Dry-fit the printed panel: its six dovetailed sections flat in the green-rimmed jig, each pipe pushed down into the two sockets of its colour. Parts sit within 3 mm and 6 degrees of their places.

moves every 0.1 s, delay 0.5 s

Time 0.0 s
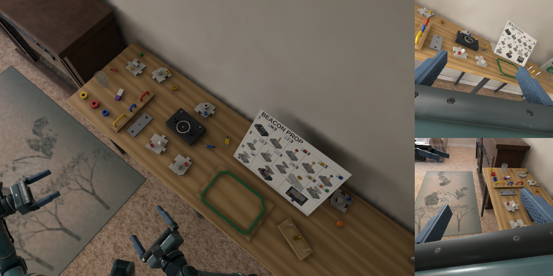C568 R448733279439531573565468569110e534769228 L359757318581516557559467426110e308809243

hold
L500494500
L500484500500500500466
L500476500
L500472500
L500474499
L499478500
L499486500
L500494500
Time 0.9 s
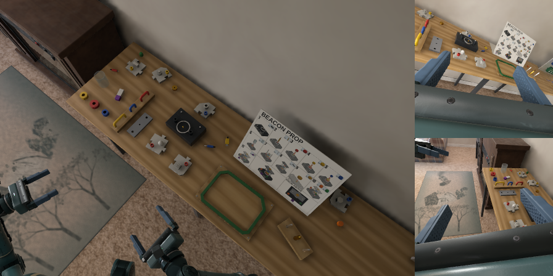C568 R448733279439531573565468569110e534769228 L359752318581516557559467426092e305805247

hold
hold
hold
B501501499
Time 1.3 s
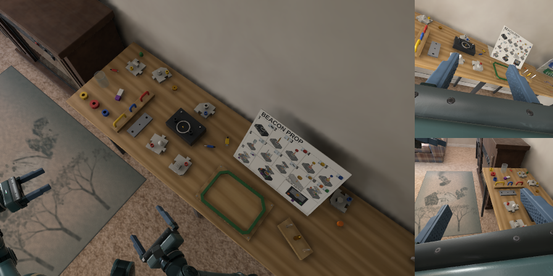C568 R448733279439531573565468569110e534769228 L359743318581516557559467426076e301798252

B503504495
B505507489
B508511483
B511515478
B513519473
B516522469
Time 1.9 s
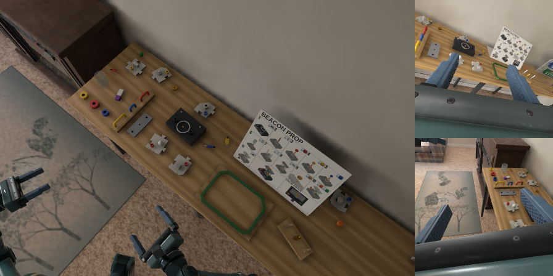C568 R449733279439531573565468568110e534769228 L359742318581516557558467426076e301798253

B518524464
B520527460
B522530455
B524532452
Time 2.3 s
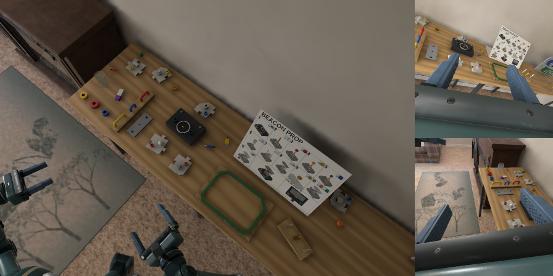C568 R449733282443531576569468565110e531769226 L362742325584516552554467423076e300798265

B526533449
B528535446
B529537445
B529538444
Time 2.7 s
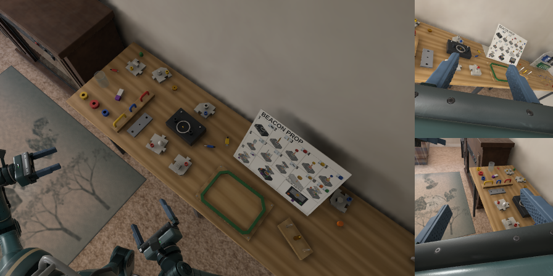C568 R450733287452531582576468557110e525769222 L368742340589516543546467417076e300798288

B529538443
B529538443
B530538442
B530538442
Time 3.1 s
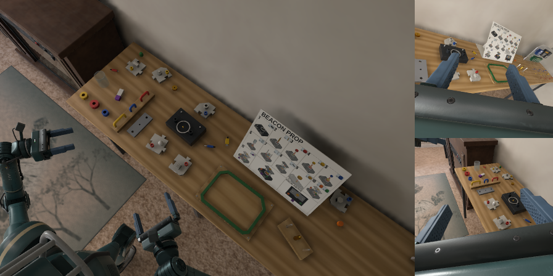C568 R453733294465531588584468545110e517769219 L380742359594516529532467411076e305798318

B529537444
B528536446
B527535448
B525533450
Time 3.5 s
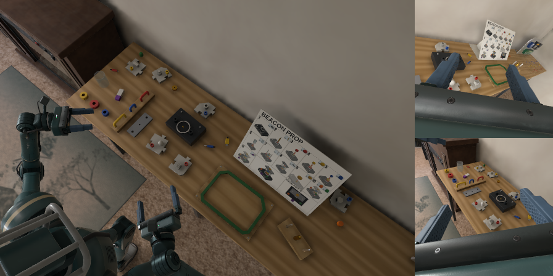C568 R457733302480531593590468530110e507769217 L395742378598516512517467407076e315798351

B523531453
B521528458
B519525463
B517523467
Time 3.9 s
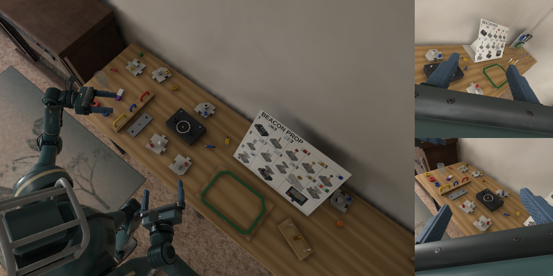C568 R462733308495531595594468515110e498769216 L414742393599516496502467406076e330798379

B515520470
B512516476
B509513481
B507510486
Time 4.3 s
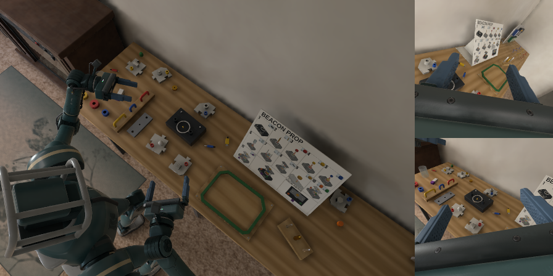C568 R467733313508531595595468503110e491769217 L430742404597516483489467406076e345798399

B504506491
hold
hold
hold
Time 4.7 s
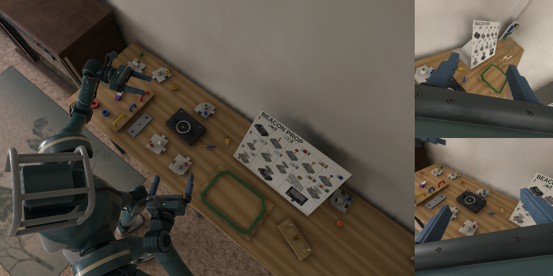C568 R470733316516531594595468495110e487769218 L441742409596516475482467407076e354798411

hold
R514502497500500500466 L497509515502500503500
R529504492 L494518530505501505500
R541507490 L492525541506501507500
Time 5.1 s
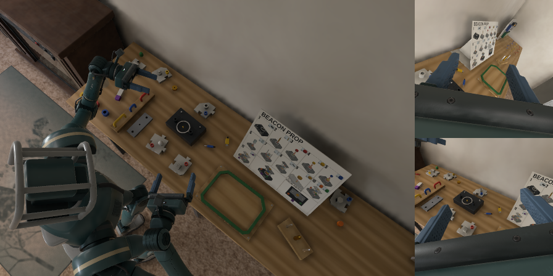C568 R471733316518531593594468493110e486769218 L444742410595516473480467408076e357798413

R547510489 L490529547507501509500
R548512488 L490532549508500510500
R548514487 L490533549508500509500
R546516488 L490533548508501509500
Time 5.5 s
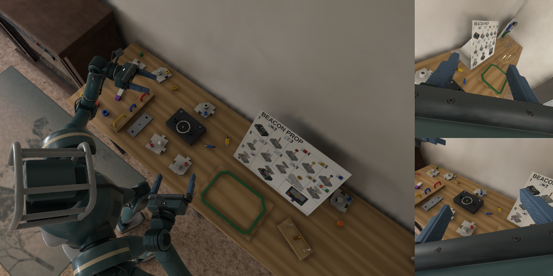C568 R474733315517531593595468493100e484771215 L443745414595519474481468407076e355798413

R546517488 L490535548508501510500
R541517490 L491536546508500509500
R536516491 L491538545508500509500
R526512494 L491539543507500509500e502488507
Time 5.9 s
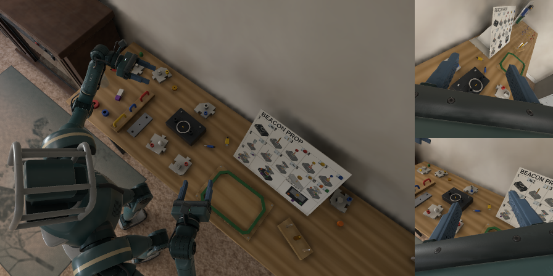C568 R493737311517531593595468493076e479777209 L439757433591533475483476405076e352795414

R518509496 L490541543507500510500e505488508
L491542542508500510500
R503502499 L491543542508500509500
R500499500 L493542539508500509500
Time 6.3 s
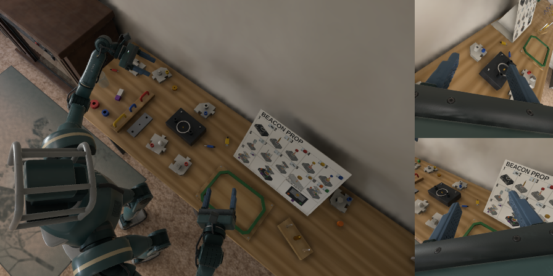C568 R512744306517531594595468493076e476781208 L435773453585547478484484403076e350789418

L495542534507500509500
L500535522505500506500
L505526508503500503500
L505515501
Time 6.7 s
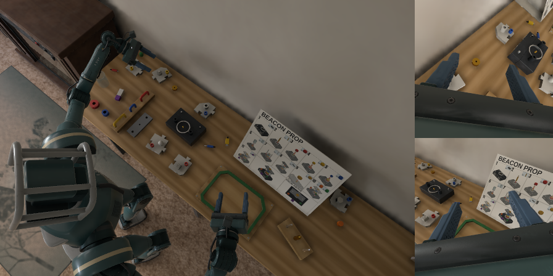C568 R518748304517531594595468493076e476782209 L431790471577561483484493401076e353783421

hold
hold
hold
hold
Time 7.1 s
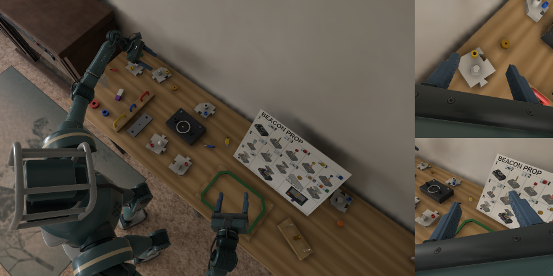C568 R518747304517531593595468493076e476782209 L429806482571570488484499401076e359782423

L502510500500500501460
L504521500500501501500
L505527500500501500500
L505525500
L504522500
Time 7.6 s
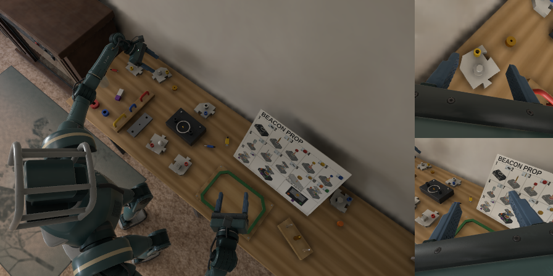C568 R518747304517531593595468493076e476782209 L430809482570570489484500401076e359782422

L504519500
L504515500500501500500
L504512500
L502507500
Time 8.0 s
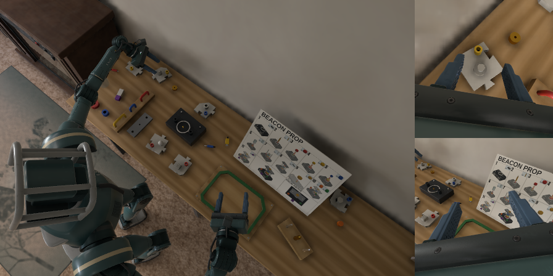C568 R518747304517531593595468493076e476782209 L432817482570571488483500401052e361785422

hold
hold
L500500500500500500464
hold
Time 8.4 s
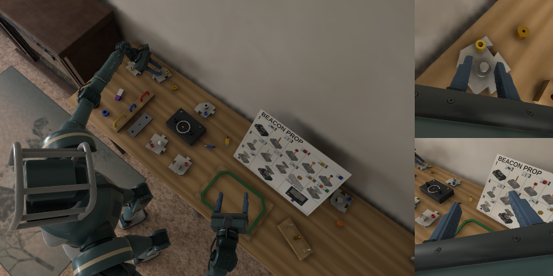C568 R518747304517531593595468493076e476782209 L433825482570571487482500402036e364786421

hold
hold
hold
hold
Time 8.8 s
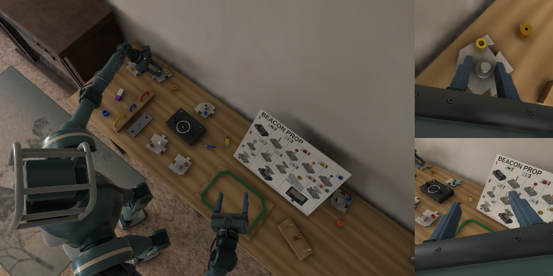C568 R518747304517531593595468493076e476782209 L433826482569571487482500402036e364786421

L500488499e499500500
L500476499
L500469500
L500469500
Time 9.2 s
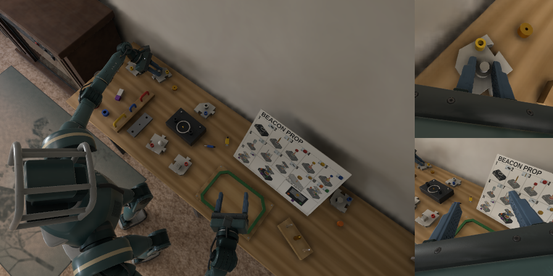C568 R518747304517531593595468493076e476782209 L433826482569571487482500402025e364786421

L499469500
L499468499
L500463499500499500500
L503459496500498500500
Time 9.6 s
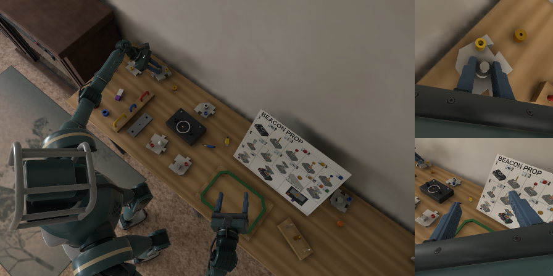C568 R518747304517531593595468493076e476782209 L434818482569571487482500402025e363785422

L510463481500498500500e492499499
L519473464500498500500e489509495
L525485454500498500500e489515492
L527492451500498500500e492515492
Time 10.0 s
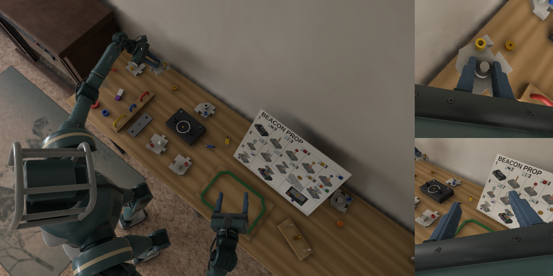C568 R518747304517531593595468493076e476782209 L434804482569571488483500402025e362780423

L527496450500498500500e496515493
L527495450499498500500e500513494
L527495450499498500500e504510496
L527495451500497499500e508508497
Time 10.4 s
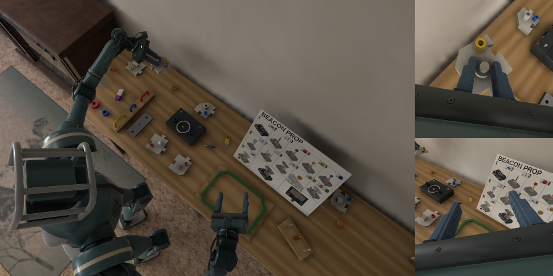C568 R518747304517531593595468493076e476782209 L441792469570571491486500401025e358782422

L528495450e512508497
L527495451500498500500e518507498
L527497450500498500500e522508497
L527498451500497500500e526508496
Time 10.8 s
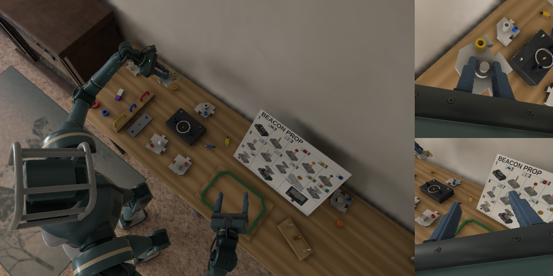C568 R518747304517531593595468493076e476782209 L452790449570571493490500401025e357787420

L527498451e530508495
L528498450499498500500e533508494
L528500450499497500500e537509491
R500500500 L527500450500497500500e539509487
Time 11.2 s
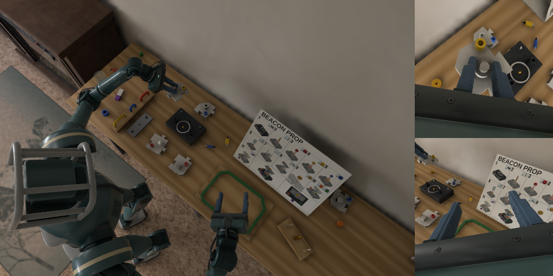C568 R518747304517531593595468493076e476782209 L464788427570571496493501400025e364791419

L527501451500498499500
L527501451500498499500
L527503450500498500500
L528503450500498500500
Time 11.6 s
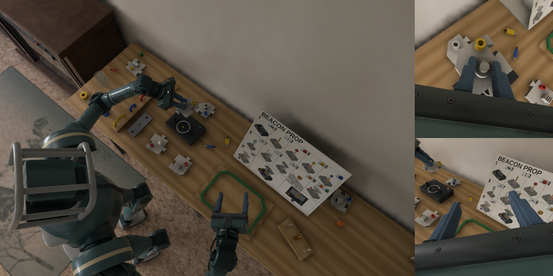C568 R518747304517531593595468493076e476782209 L475788406570571498497500400025e378794416

L528504450500498500500
L527505450500497500500
L526505451500497500500e536494477
L527505451500498500500e534486482
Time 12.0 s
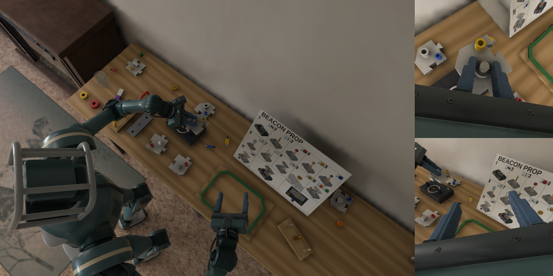C568 R518748304517531593595468493076e476782209 L487788385570571500500500400025e395796409

L528505451500498500500e534481481
L527505451500498499500e532477481
L527508451500498499500e531473481
L525513454499498500500e529473480
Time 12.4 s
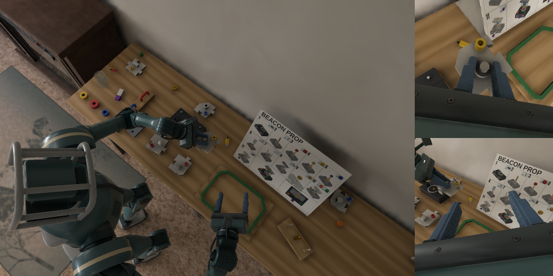C568 R518747304518531593594468493076e476782209 L498790364570571503504500400025e411796398

L519525466499498500500e518484485
L512536480499498500500e507496491
L505536492e499505497
L501530498e497504502
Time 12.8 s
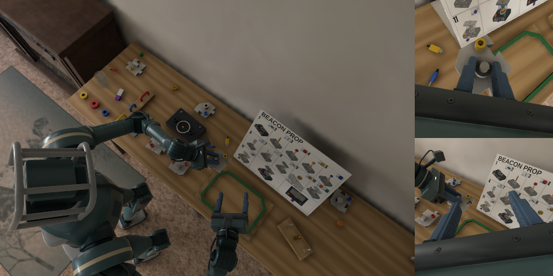C568 R518747304517531593595468493076e476782209 L510793343570571506507501400025e425786390

L499524501500499500500e498499505
L500519501
L500511500500500500500
L500505500
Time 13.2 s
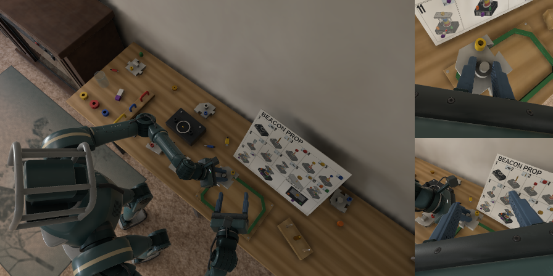C568 R518747304517531593595468493076e476782209 L516805333570571507510500401025e430783385

hold
hold
L500504500
L500508499
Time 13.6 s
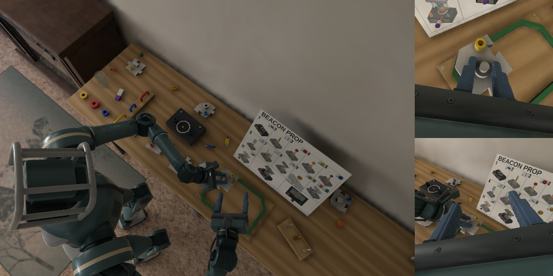C568 R518748304517531593595468493076e476782209 L515814333570571508511500401025e429784386

L500511499
L500511498
L500511499
L500509499500501499500
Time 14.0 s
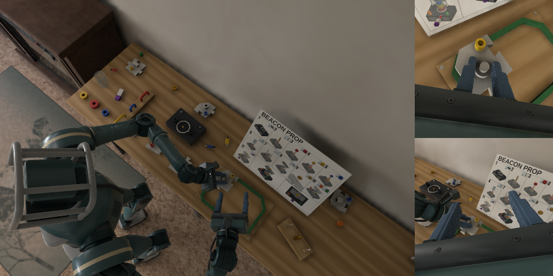C568 R518747304517531593595468493076e476782209 L515814333570571507511500401025e429784386

L500506500
hold
hold
L500499500
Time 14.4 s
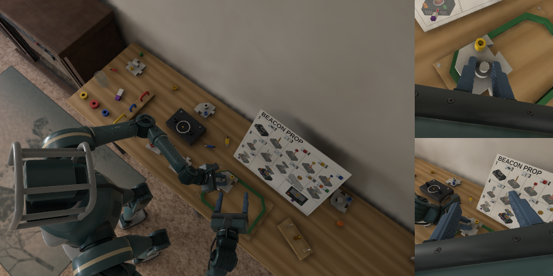C568 R518747304517531593595468493076e476782209 L515819332570571507511500401025e428786385

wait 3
L500499499
hold
L500499500
hold
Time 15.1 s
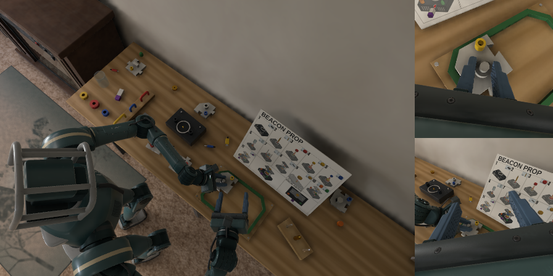C568 R518747304517531593595468493076e476782209 L515821332571570507510500400025e428787385

hold
L500501500
L500502499
L499503498
L499503498
L500504499
L500504500
L500504500499500500500
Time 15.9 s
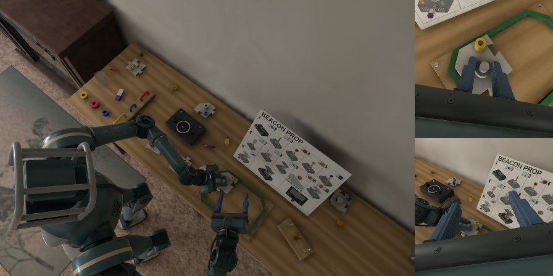C568 R518747304517531593595468493076e476782209 L515821332571570507510500400025e428787385

L500504500
L500504500
L500504500
L500503500
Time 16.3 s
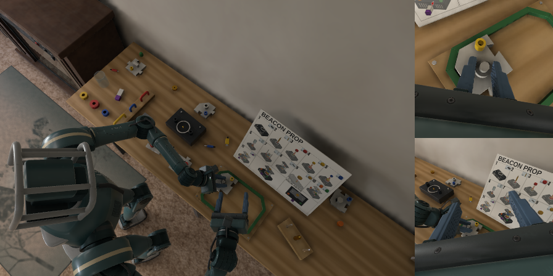C568 R518747304517531593595468493076e476782209 L515822332571570507510500400025e428788385

L500500500
hold
hold
hold
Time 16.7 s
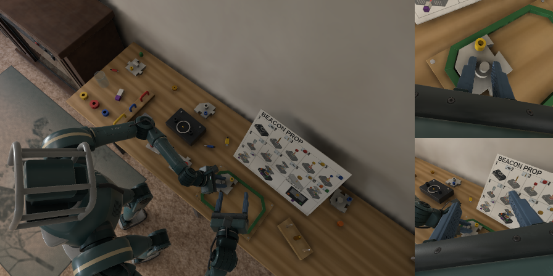C568 R518747304517531593595468493076e476782209 L515824332571570506510499400025e427788385

hold
hold
L499500501
L499500502
L499500502
L500500501500499500510
L500500500
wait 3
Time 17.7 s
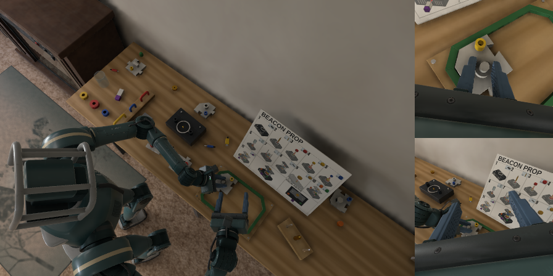C568 R518747304517531593595468493076e476782209 L515824332571570506510499400025e427788385

hold
L496489499
L492477500500500500540
L488471507500495500540e504481511
L484473516501490500538e503479514
L477482530501485500500e497481520
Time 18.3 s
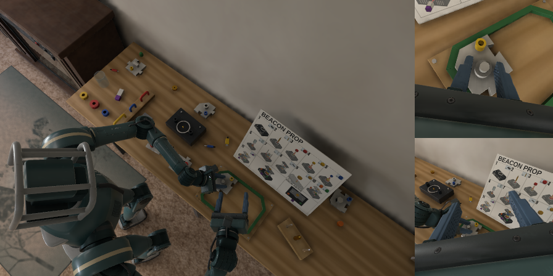C568 R518747304517531593595468493076e476782209 L515824332571570507511499401035e427789385

L472492542500482500500e489486525
L471496548500481499500e485484529
L470498549500480499500e484483528
L470498550501480499500e484478527
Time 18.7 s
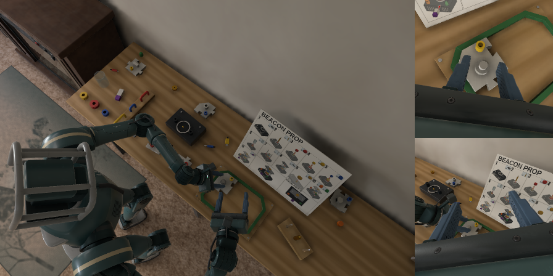C568 R518747304517531593595468493076e476782209 L511814334570570510515499401051e428782389

L470498550501480500500e484474526
L469498550501480500500e482473526
L468499550500480500500e480477523
L469498549500480500500e479478521
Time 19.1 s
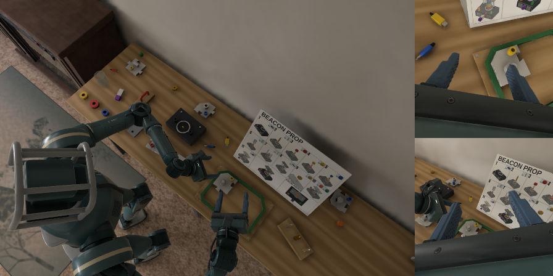C568 R518747304517531593595468493076e476782209 L500810351566570528539499408076e422776401

L469498549501480500500e477482520
L469499548501481500500e476483518
L467499548501480500500e474487517
L468499547501481500500e474493514
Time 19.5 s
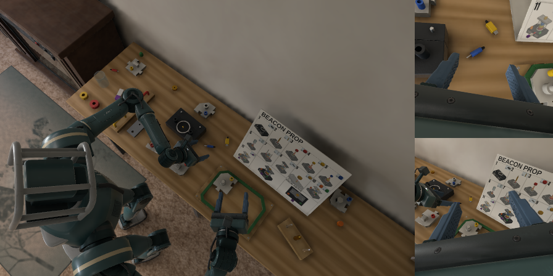C568 R518748304517531593595468493076e476782209 L487810372556569546563500423076e415766411

L468499547501481500500e471498514
L468500547501481500500e470498513
L468499547501480500500
L468500546501480500500
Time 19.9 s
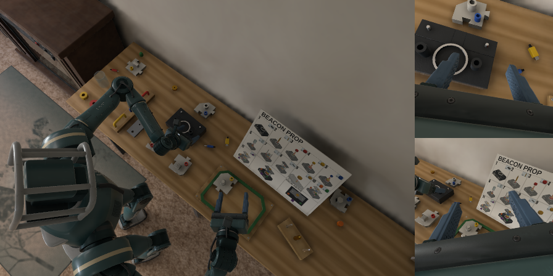C568 R518747304517531593595468493076e476782209 L474809393541568560583500444076e404758419

L467500546500480500500
L468500546500481500500
L468500545501481500500
L468501545501481500500
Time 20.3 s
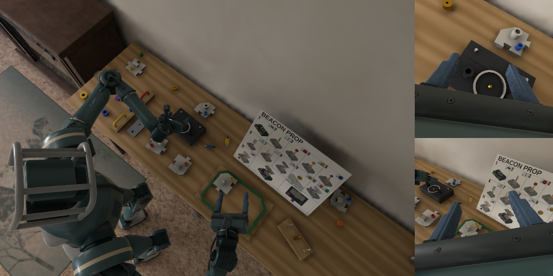C568 R518747304517531593595468493076e476782209 L460809413523567570595500469076e392757425

L468501545501481500500
L467501546501480500500e481497502
L468502545501481500500e485497501
L468501544501481500500e486496501
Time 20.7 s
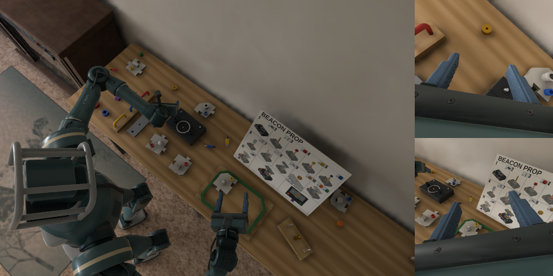C568 R518747304517531593595468493076e476782209 L447809433502567574600500497076e380757428

L468502544501481500500
L469501543501481501500
L468501544500481501500
L468502543500481500500
